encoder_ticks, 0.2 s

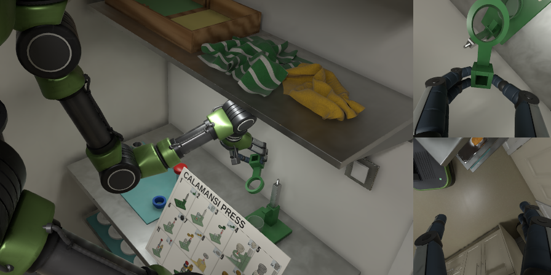R joints 0 39 37 0 -116 0, 601 -220 114, 0 0 -100, 100 0 0, 126, tips 0 -75 146, 12 74 147, -12 74 147. L joints 15 11 103 -24 -110 -35, 581 406 262, 59 20 -79, -79 37 -50, 30, tips 0 23 145, 12 -24 147, -12 -24 146. Torso joints 835. Base. Camera 330 -596 1088, 8 80 -59, 100 -7 4
2047,2494,2464,2048,732,2049,126,0,-75,146,12,74,147,-12,74,147,2221,2175,3225,1771,799,1651,30,0,23,145,12,-24,147,-12,-24,146,835,0,0,2048

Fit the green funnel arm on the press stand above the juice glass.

2047,2493,2464,2048,732,2049,126,0,-75,146,12,74,147,-12,74,147,2171,2223,3174,1657,805,1451,15,0,-5,133,12,0,138,-12,0,137,835,0,0,2048
